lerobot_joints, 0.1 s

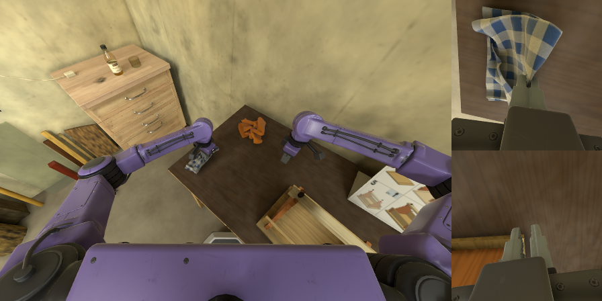R joints 92 63 77 114 -65 -95 30, 458 -258 151, 0 0 -100, 76 -65 0, 14. L joints 62 29 103 89 -83 -108 55, 518 102 69, 4 5 -100, -61 -79 -7, 4. Torso joints 826. Base. Head 0 56. Camera 121 0 710, 56 0 -83, 1 -100 0
{"right_j1.pos": 92.4, "right_j2.pos": 63.4, "right_j3.pos": 77.0, "right_j4.pos": 113.9, "right_j5.pos": -64.9, "right_j6.pos": -95.4, "right_j7.pos": 29.9, "right_grip.pos": 15, "left_j1.pos": 61.9, "left_j2.pos": 28.9, "left_j3.pos": 102.6, "left_j4.pos": 89.2, "left_j5.pos": -83.2, "left_j6.pos": -108.4, "left_j7.pos": 55.3, "left_grip.pos": 4, "t1.pos": 826.4, "forward.pos": 0.0, "left.pos": 0.0, "turn_left.pos": 0.0, "pan.pos": 0.3, "tilt.pos": 56.1}

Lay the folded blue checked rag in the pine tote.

{"right_j1.pos": 92.3, "right_j2.pos": 63.4, "right_j3.pos": 77.0, "right_j4.pos": 113.9, "right_j5.pos": -65.0, "right_j6.pos": -95.4, "right_j7.pos": 29.9, "right_grip.pos": 15, "left_j1.pos": 65.6, "left_j2.pos": 31.6, "left_j3.pos": 105.9, "left_j4.pos": 89.6, "left_j5.pos": -74.1, "left_j6.pos": -112.9, "left_j7.pos": 54.2, "left_grip.pos": 6, "t1.pos": 826.2, "forward.pos": 0.0, "left.pos": 0.0, "turn_left.pos": 0.0, "pan.pos": 0.3, "tilt.pos": 56.1}
